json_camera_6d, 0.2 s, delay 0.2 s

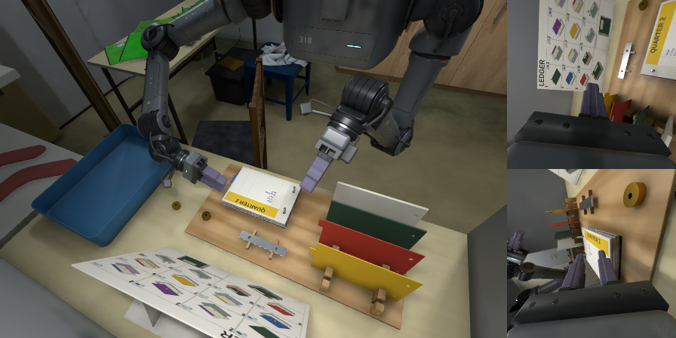R -99 45 785, 86 51 -5, -28 54 79, 27. L 115 33 540, -49 85 19, 35 -1 94, 0. Base. Camera 704, -7 -63 -77
{"right": {"position": [-0.099, 0.045, 0.785], "rotation": [-0.429, 0.667, -0.609, -0.277, 0.544, 0.792], "gripper": 0.027}, "left": {"position": [0.115, 0.033, 0.540], "rotation": [-0.800, -0.524, 0.292, 0.348, -0.008, 0.937], "gripper": 0.000}, "base": [0.000, 0.000, 0.000]}

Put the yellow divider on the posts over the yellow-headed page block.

{"right": {"position": [-0.073, 0.050, 0.738], "rotation": [-0.381, 0.473, -0.794, -0.352, 0.720, 0.598], "gripper": 0.019}, "left": {"position": [0.116, 0.033, 0.539], "rotation": [-0.800, -0.524, 0.293, 0.348, -0.008, 0.937], "gripper": 0.000}, "base": [0.000, 0.000, 0.000]}
